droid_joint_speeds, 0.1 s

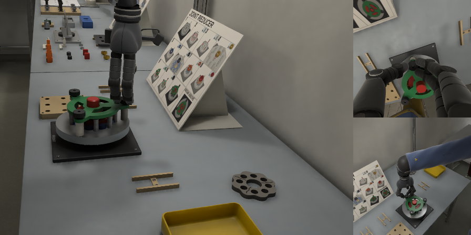R joints -5 139 3 121 -57 39 -93, 560 -503 118, 0 1 -100, -64 -77 0, 15, tips 0 -20 176, 15 18 178, -15 17 178. Torso joints 410. Base. Camera 140 -1259 450, 56 72 -41, 81 -58 8

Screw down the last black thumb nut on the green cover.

[-0.02, -0.13, 0.13, 0.00, -0.19, -0.07, 1.82, 1.00, 0.000, 0.000, 0.000, 0.000, 0.000, 0.000, 0.000, 0.000, 0.000, 0.000, 0.000, 0.000, 0.00]
